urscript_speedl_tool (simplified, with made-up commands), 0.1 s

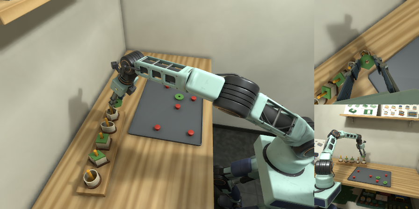R -182 611 628, -37 90 25, 56 0 83, 48. Base. Camera 1606, 1 71 70, 100 -1 0

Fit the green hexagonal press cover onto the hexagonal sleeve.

speedl(in_tool([0.080, -0.021, 0.051, 0.00, 0.00, 0.00]), a=5)
rq_move(184)
set_base([0.000, 0.000, 0.00])
